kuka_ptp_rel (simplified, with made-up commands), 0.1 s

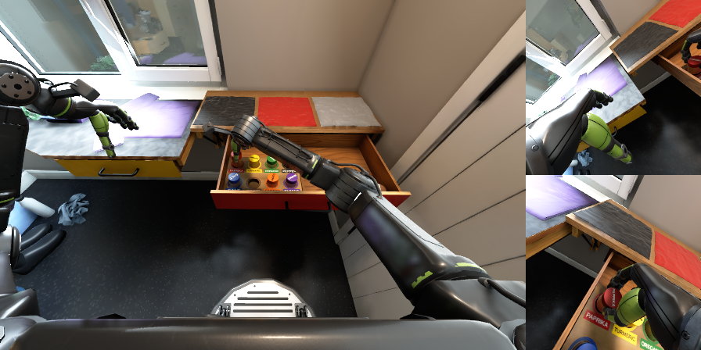R joints 65 0 -65 72 30 -75 65, 588 104 79, 1 22 -98, 100 2 1, 33, tips 14 21 124, 24 67 125, 7 69 125, -10 43 56, -22 42 51. L joints 47 57 -10 108 60 -101 21, 480 383 239, 0 0 -100, -100 0 0, 96, tips 15 12 123, 21 -106 124, 4 -106 125, -13 -107 122, -28 -104 102. Torso joints 240. Base. Head 0 50. Camera 99 3 542, 64 0 -77, 0 -100 0

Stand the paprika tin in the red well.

R: PTP_REL {A1 -0.22, A2 0.00, A3 -0.08, A4 -0.11, A5 -0.17, A6 0.25, A7 0.02}
R: GRIP(17.7)
